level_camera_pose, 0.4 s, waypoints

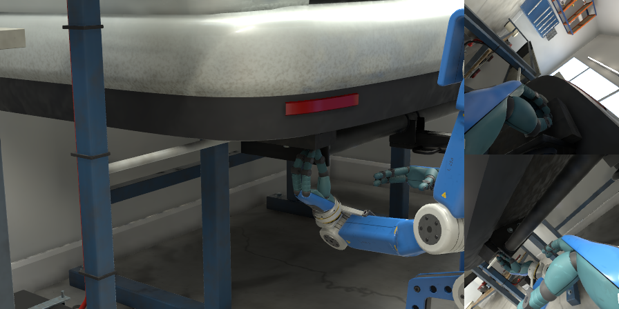R 368 450 1678, -72 0 -70, -70 0 72, 96, tips 15 -12 123, 21 106 124, 4 106 125. L 162 361 1589, -1 -100 -1, 77 -1 64, 6, tips 16 -36 123, 23 -56 124, 6 -58 124. Base. Camera 547, 0 22 98, 100 2 0
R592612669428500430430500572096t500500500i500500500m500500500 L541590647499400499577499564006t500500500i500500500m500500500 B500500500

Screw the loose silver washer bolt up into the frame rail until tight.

Ri500500501 L540590647501400500592501539012t500504500i500497500m501497500
